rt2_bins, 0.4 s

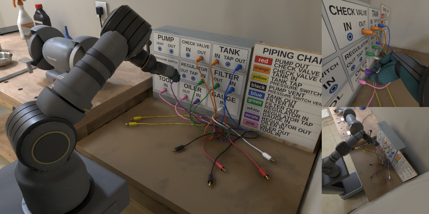R 614 65 152, 67 -1 -75, -1 -100 0, 2, tips 17 28 104, 15 49 106, 5 38 53. Base. Camera -118 -407 550, 69 51 -51, 59 -81 -1

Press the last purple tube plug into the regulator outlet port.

0 133 127 127 129 128 128 255 127 121 131 127 134 132 128 128 128 128 128 128
